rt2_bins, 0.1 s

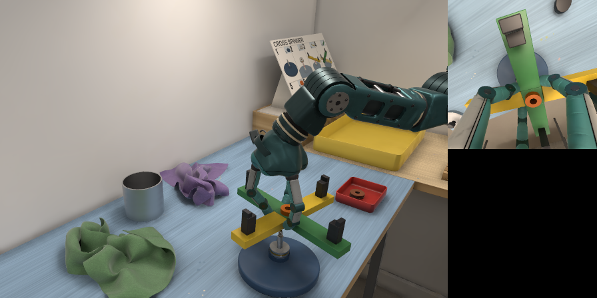R 413 384 122, 0 0 -100, -87 -50 0, 45, tips 0 -12 152, 34 20 152, -35 20 152. Camera 166 890 487, 54 -74 -39, -81 -59 0

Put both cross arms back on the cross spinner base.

0 129 133 127 127 127 134 204 128 127 128 128 128 128 128 128 128
